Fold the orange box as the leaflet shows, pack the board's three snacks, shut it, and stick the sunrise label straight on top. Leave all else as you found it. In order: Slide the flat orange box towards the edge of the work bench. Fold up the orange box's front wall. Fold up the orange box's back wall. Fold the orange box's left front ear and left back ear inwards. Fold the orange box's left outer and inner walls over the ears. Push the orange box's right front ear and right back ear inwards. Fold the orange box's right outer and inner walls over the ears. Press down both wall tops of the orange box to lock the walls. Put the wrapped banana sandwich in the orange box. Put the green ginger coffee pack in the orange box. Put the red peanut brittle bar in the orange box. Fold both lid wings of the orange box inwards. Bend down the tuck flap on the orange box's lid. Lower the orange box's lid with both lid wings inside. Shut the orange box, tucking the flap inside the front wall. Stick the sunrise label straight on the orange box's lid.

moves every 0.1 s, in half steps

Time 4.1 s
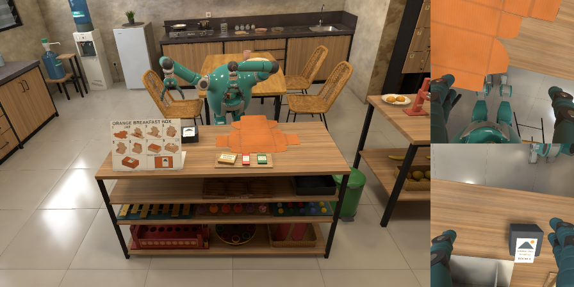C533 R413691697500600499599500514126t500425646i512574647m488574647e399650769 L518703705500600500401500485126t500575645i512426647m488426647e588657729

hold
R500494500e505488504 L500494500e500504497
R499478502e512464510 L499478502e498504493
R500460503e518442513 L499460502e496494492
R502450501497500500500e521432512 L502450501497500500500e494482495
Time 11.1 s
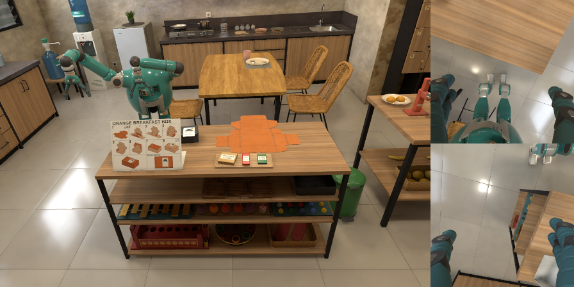C533 R253676692500600500597500525126t500425646i512574647m488574647e240626766 L357688712500600500403500474126t500575645i512426647m488426647e422652742

B497489501
B498491501
B498493501
B499495501
B499497500
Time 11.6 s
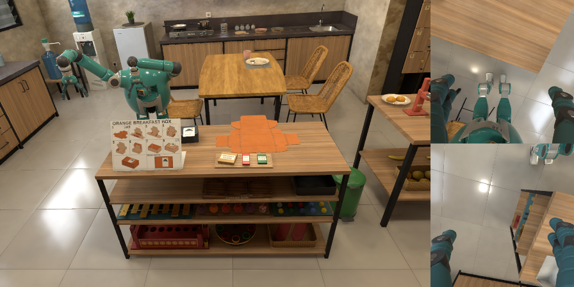C533 R249676692501600500597500526126t500425646i512574647m488574647e235626765 L353688713500600500404500474126t500575645i512426647m488426647e417652743

hold
B500498501
B499496504
B498493506
B498490508
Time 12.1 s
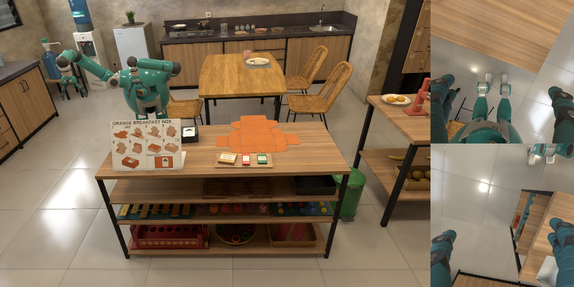C533 R249676691500600500596500527126t500425646i512574647m488574647e234626764 L352688713500600500404500472126t500575645i512426647m488426647e416652743

B497488509
B497485512
B496482514
B496480516
B495478517
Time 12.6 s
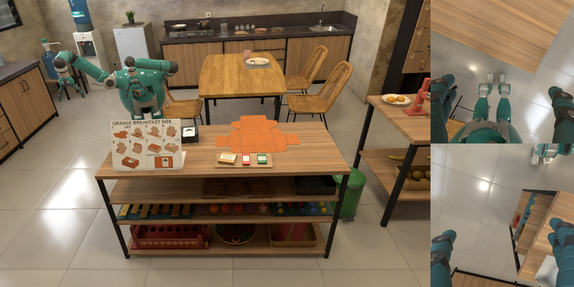C533 R246676686500600500595500532126t500425646i512574647m488574647e228626759 L348688713500600500405500468126t500575645i512426647m488426647e411652747

B495476519
B494474521
B494471523
B493469525
B493468526
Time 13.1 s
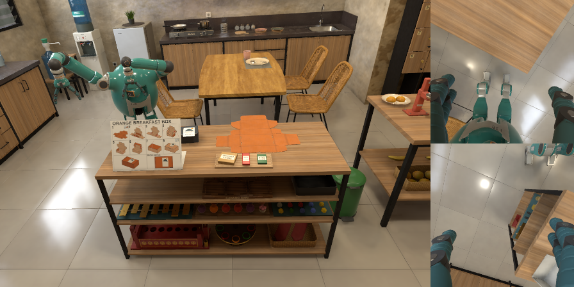C533 R242676677500600500592500540126t500425646i512574647m488574647e218626749 L342688713500600500409500459126t500575645i512426647m488426647e402652752

B493467527
B493465528
B493464529
B492463530
B492462530
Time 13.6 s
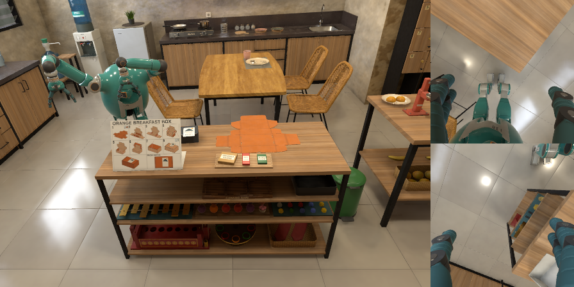C533 R239676666500600500587500550126t500425646i512574647m488574647e207626735 L334688713500600500414500450126t500575645i512426647m488426647e389652758

B492461531
B492461531
B492460532
B492460532
L500500500 B492460532
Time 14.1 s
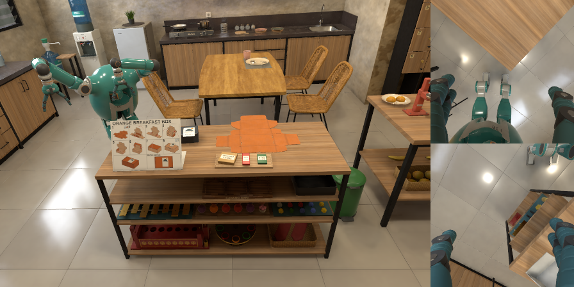C533 R236676655500600500581500559126t500425646i512574647m488574647e197626718 L326688712500600499420500440126t500575645i512426647m488426647e374652763

B492461531
B492462531
B492462530
B492462530
B492463529
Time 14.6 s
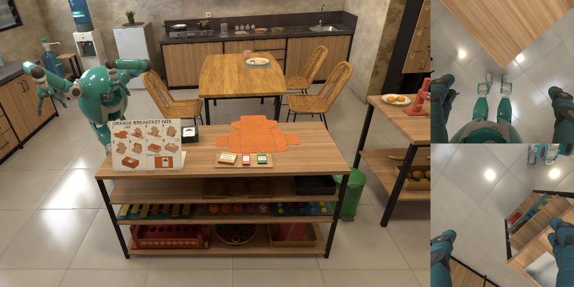C533 R235676641500600500572500569126t500425646i512574647m488574647e188626700 L316688709500600499428500431126t500575645i512426647m488426647e360652766

B493465528
B493467527
B493468526
B493469525
B494471523
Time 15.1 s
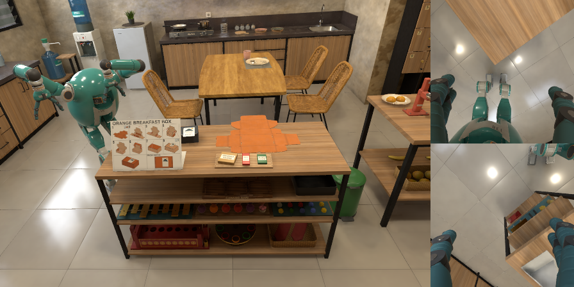C533 R235676630501600500565500576126t500425646i512574647m488574647e183626684 L309688706500600499435500424126t500575645i512426647m488426647e346652767

B494473521
B495476520
B495478518
B496480516
B496482514
